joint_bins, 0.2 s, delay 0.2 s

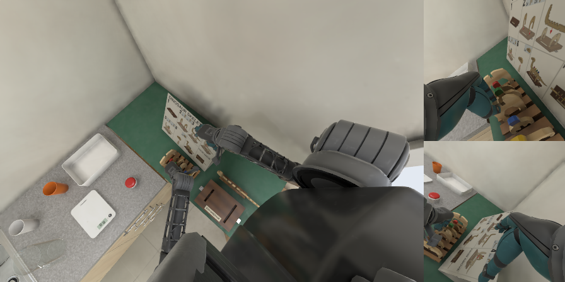R joints -27 10 -13 143 -8 -79 16, 343 -183 336, 0 0 -100, 100 0 0, 96, tips 15 -12 123, 21 106 124, 4 106 125, -13 107 122. L joints 9 12 -58 87 -20 -63 66, 411 -1 124, 0 0 -100, -100 0 0, 0, tips 15 -38 125, 16 -57 125, 6 -44 68, -10 -40 60. Torso joints 752. Base. Camera 193 -40 977, 20 -24 -95, -77 -64 0

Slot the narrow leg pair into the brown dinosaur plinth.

128 128 128 128 128 128 128 255 128 128 128 128 128 128 128 128 128 128 128 128 128 132 130 153 132 108 119 1 128 128 128 128 128 128 128 128 127 128 128 128 127 128 128 128
